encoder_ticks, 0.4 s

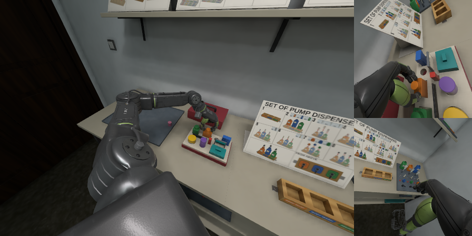R joints 119 72 -58 113 -82 114 -137, 333 -335 464, -1 0 -100, 100 0 -1, 96, tips 15 -12 123, 21 106 124, 4 106 125, -13 107 122, -28 104 102. L joints 49 76 -56 95 94 -50 -24, 479 385 92, 0 0 -100, -82 58 0, 31, tips 15 -24 124, 24 -69 126, 6 -70 125, -10 -41 66, -21 -39 60. Torso joints 462. Base. Head 58 40. Camera 66 72 590, 41 64 -65, 85 -53 0
3407,2866,1393,3337,1121,3350,485,96,15,-12,123,21,106,124,4,106,125,-13,107,122,-28,104,102,2605,2911,1412,3133,3119,1476,1776,31,15,-24,124,24,-69,126,6,-70,125,-10,-41,66,-21,-39,60,462,0,0,2048,2705,2508

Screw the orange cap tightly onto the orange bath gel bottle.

3407,2865,1392,3336,1120,3350,484,96,15,-12,123,21,106,124,4,106,125,-13,107,122,-28,104,102,2589,2929,1396,3282,2714,1454,2453,31,15,-24,125,24,-69,126,6,-70,125,-10,-41,66,-21,-39,60,462,0,0,2048,2705,2508
